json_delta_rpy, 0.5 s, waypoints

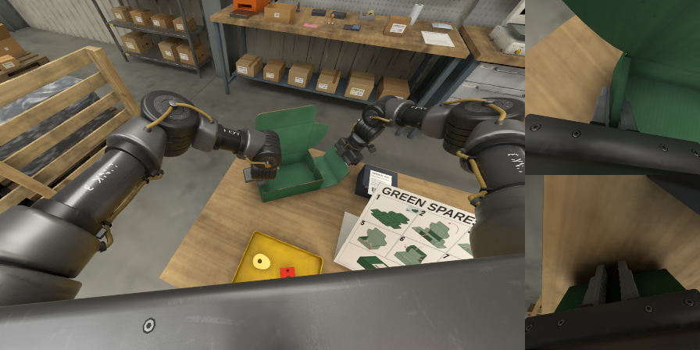R 574 -358 20, -6 31 -95, -98 -18 0, 19. L 548 -21 30, 47 8 -88, 17 -99 0, 9. Base. Head -5 55. Camera 118 -6 650, 57 -5 -82, -9 -100 0

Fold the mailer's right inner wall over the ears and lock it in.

{"right": {"position": {"x": -4.6, "y": 16.5, "z": 34.0}, "rotation": {"roll": 8.5, "pitch": -7.3, "yaw": 11.8}, "grip": 0.45}, "left": {"position": {"x": 4.2, "y": 3.4, "z": -16.5}, "rotation": {"roll": 0.1, "pitch": -1.6, "yaw": 0.5}, "grip": 0.06}, "base": {"forward": 0.1, "left": 0.0, "turn_left": 0.0}, "head": {"pan": 0.1, "tilt": 0.0}}
